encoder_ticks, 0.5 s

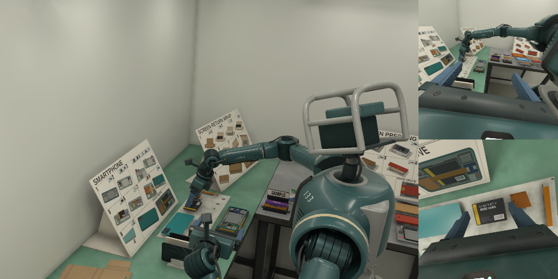R joints 81 53 -93 75 -101 61 26, 601 -367 45, 34 0 -94, 0 -100 0, 86. L joints 11 31 4 128 -69 76 -47, 346 109 255, 5 -99 -10, -99 -4 -10, 110. Torso joints 378. Base. Camera 67 1150 936, 28 -89 -36, -94 -32 6
2970,2645,990,2901,894,2737,2341,86,2177,2399,2088,3506,1259,2915,1511,110,378,0,0,2048

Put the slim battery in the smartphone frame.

2957,2642,988,2895,889,2723,2342,86,2177,2399,2089,3506,1259,2915,1511,110,378,0,0,2048
